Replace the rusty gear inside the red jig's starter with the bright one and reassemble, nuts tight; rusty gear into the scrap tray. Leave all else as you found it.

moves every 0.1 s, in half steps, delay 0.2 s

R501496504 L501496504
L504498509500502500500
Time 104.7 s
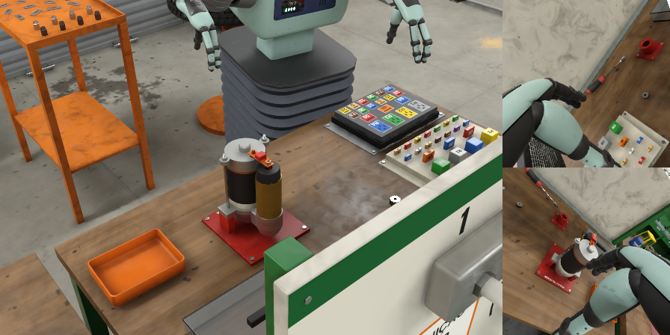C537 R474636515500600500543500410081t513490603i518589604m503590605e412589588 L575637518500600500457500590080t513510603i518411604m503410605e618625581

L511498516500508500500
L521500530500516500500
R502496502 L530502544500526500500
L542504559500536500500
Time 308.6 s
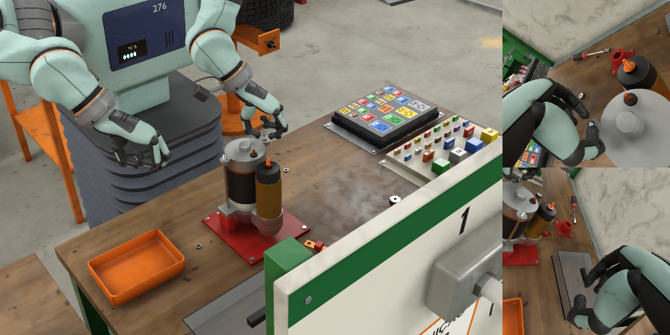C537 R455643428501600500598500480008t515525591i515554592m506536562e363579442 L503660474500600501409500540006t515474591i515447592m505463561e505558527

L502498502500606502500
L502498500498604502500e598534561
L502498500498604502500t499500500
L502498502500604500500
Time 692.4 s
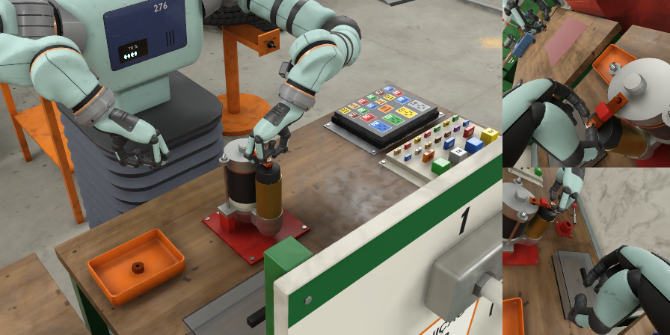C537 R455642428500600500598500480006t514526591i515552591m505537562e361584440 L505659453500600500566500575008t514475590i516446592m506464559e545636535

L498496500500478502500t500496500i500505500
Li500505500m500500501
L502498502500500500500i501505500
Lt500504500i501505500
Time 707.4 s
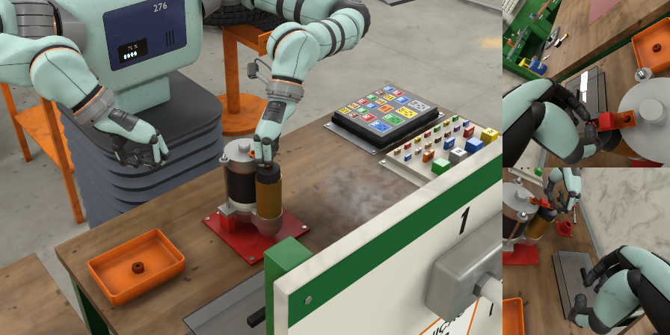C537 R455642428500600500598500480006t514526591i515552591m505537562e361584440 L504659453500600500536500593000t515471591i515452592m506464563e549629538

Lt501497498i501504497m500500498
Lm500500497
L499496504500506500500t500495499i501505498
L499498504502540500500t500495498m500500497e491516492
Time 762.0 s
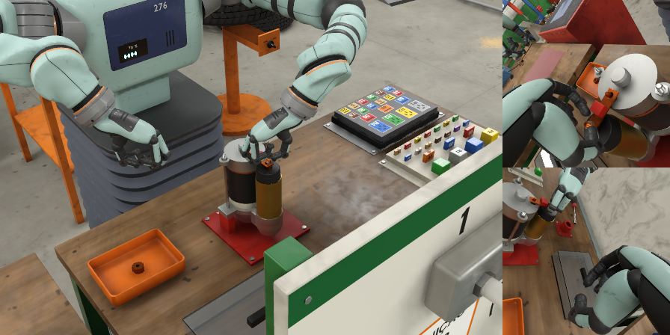C537 R455642428500600500598500480006t514526591i515552591m505537562e361584440 L504660453500600500594500535007t515474591i518445591m505464559e544622529

L502482502m500500502
L501476504m500500502
L499472504
L499470504i499501500
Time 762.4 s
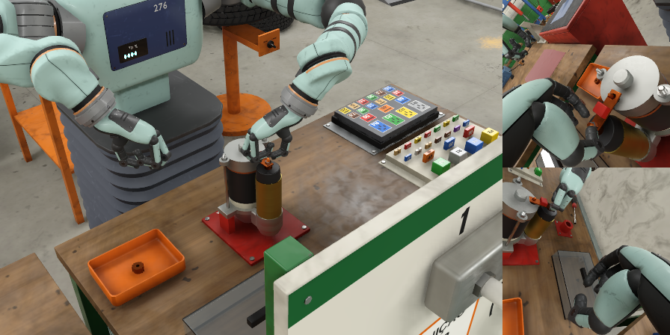C537 R455643428500600500598500480006t514526591i515552591m505537562e361584440 L504657453500600500594500535006t514474590i516447591m505464561e544620529

L499474504
L500482502
L502490502
hold
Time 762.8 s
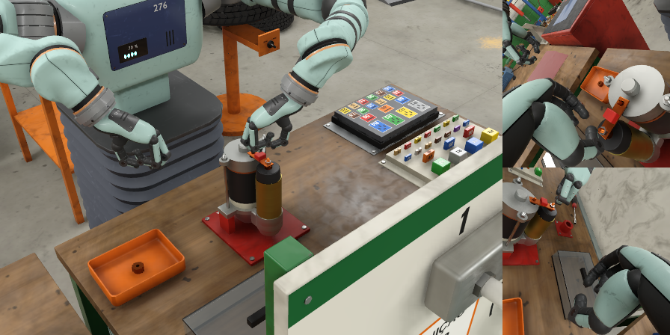C537 R455642428500600500598500480006t514526591i515552591m505537562e361584440 L504652453500600500594500535005t514474590i515448591m505464562e544617529

hold
hold
L499502504500490500500
L499508504500478500500
L502516502500468500500e513498517
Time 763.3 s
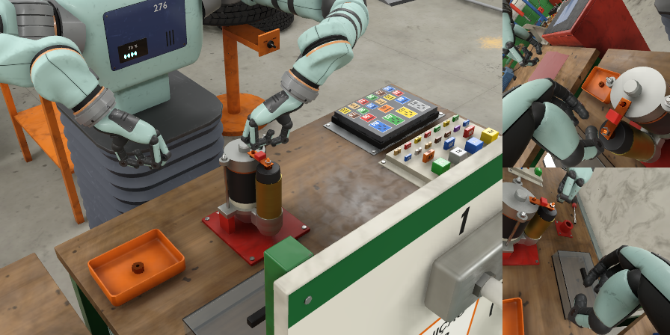C537 R455643428500600500598500480006t514526591i515552591m505537562e361584440 L504652453500600500593500536005t514474590i515448591m505464562e544617529

L502522502500464500500
L501524504500468500500
L499522504500478500500
L500516502
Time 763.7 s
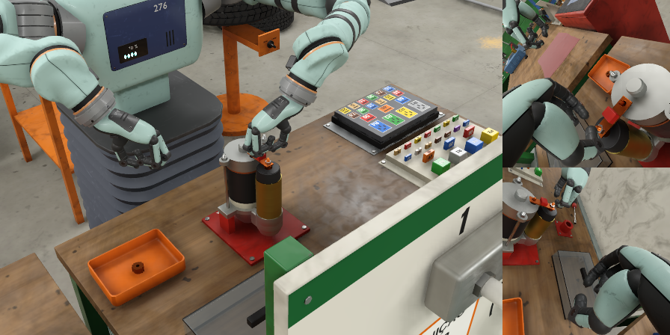C537 R455642428500600500598500480006t514526591i515552591m505537562e361584440 L504656453500600500582500557005t514474590i515448591m505464562e547618534

L500506502t500498500i500503500
L500500502t500496500i500505500
hold
Lt500496500i500505500
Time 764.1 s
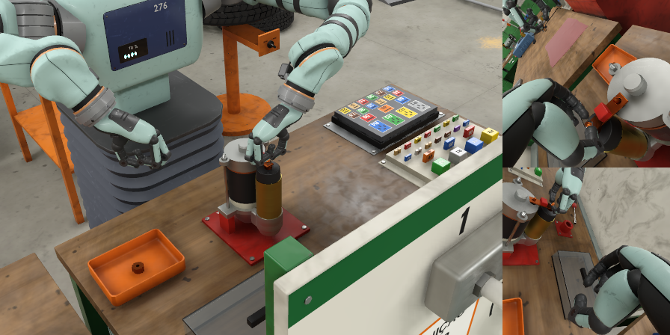C537 R455642428500600500598500480006t514526591i515552591m505537562e361584440 L504659453500600500578500562004t514473590i515449592m505464562e548619534

Lt500502500i500505500
L499498504500498500500t500501499i500501499
Lt501495496i501506496m500500499
Lt501496498i501504497m500500498
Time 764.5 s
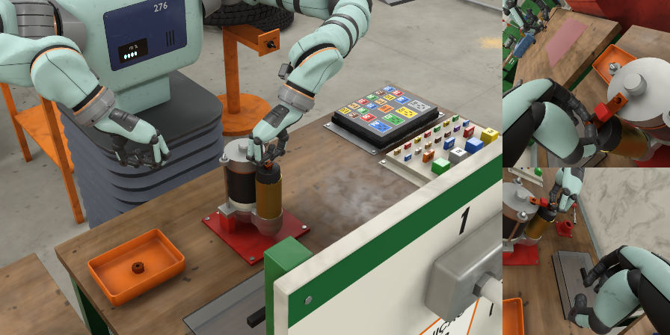C537 R455642428500600500598500480006t514526591i515552591m505537562e361584440 L504659453500600500578500562001t514471591i515453592m505464562e548619534

Lt501495498
Li501505498m500500498
Lt501494498m500500498
Li501506497m500500498
L499498504498504500500t501493497i501507496m500500498
L499498504498522500500
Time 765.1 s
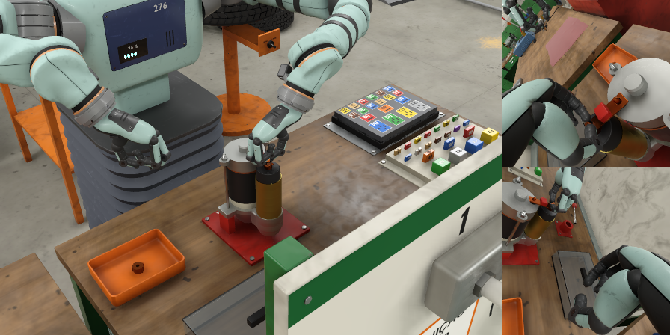C537 R455643428500600500598500480006t514526591i515552591m505537562e361584440 L504659453500600500578500563000t515471590i516453592m505464559e548619534

L499498504500538500500t501492496i502508495m500500498
L499498504500546500500
L499498504500548500500t501491496i502509495m500499498
L499498504500548500500t500490495i501510494
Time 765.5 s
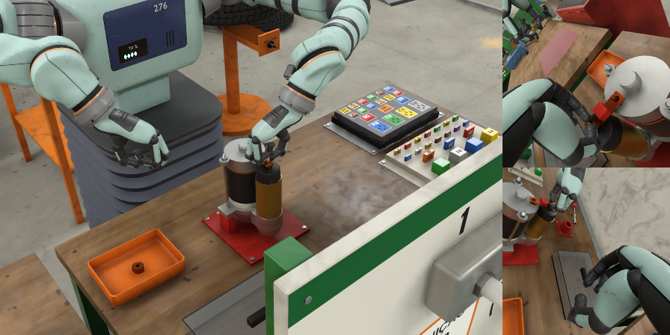C537 R455643428500600500598500480006t514526591i515552591m505537562e361584440 L504659453500600500589500546001t515471590i516453592m505464557e545621531

L499498504500550500500
L499498504500550500500t500489494i501511493m500500499
L500498502500544500500t499491496i501509495
L500498502500528500500t499497499i501503499
